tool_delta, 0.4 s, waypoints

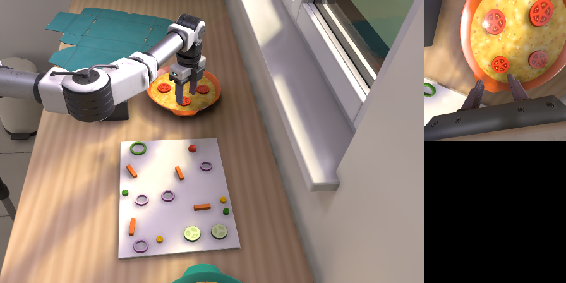R -9 742 917, 0 100 -1, 60 1 80, 52. Base. Camera 815, 7 71 70, 100 -10 0

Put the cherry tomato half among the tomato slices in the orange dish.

R383393509500500500483 B500500500
